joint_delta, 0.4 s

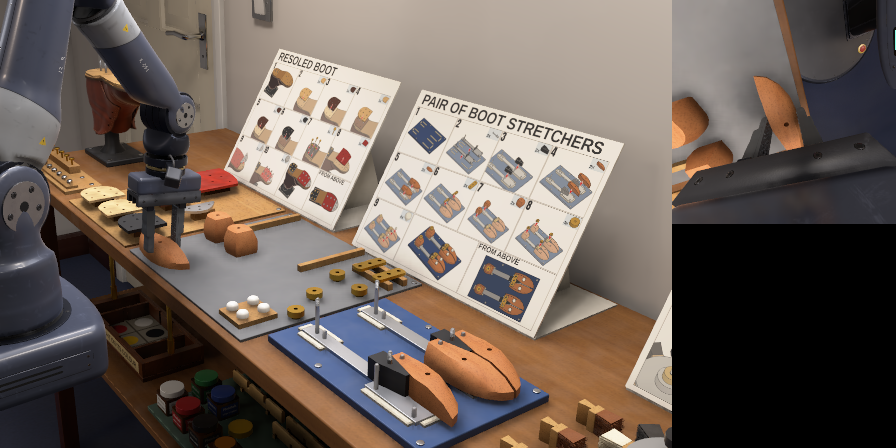R joints -21 31 111 3 44 112, 358 124 30, -11 0 -99, -99 6 11, 37. Torso joints 456. Base. Camera -248 -1079 577, 59 72 -36, 78 -63 2

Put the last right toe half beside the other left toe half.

R526470498495533479463
